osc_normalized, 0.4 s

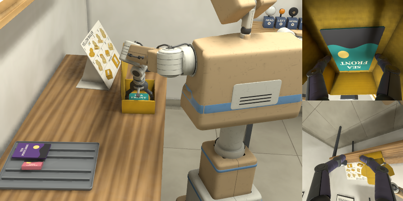R 378 -210 205, 50 40 -77, -63 78 0, 36, tips 0 -26 146, 0 26 147. L 570 245 19, 36 -11 -93, 28 96 -1, 115, tips 0 67 146, 0 -65 147. Base. Camera -1209 725 1048, 83 -26 -49, -28 -96 3

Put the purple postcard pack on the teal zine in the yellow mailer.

[0.000, 0.000, 0.000, 0.000, 0.000, 0.000, 0.43, 0.000, 0.000, 0.000, 0.000, 0.000, 0.000, -0.003, 0.003, 0.301, 0.013, 0.007, -0.001, -0.82, 0.000, 0.000, 0.000, 0.000, 0.000, 0.000, 0.000, 0.000, 0.000]
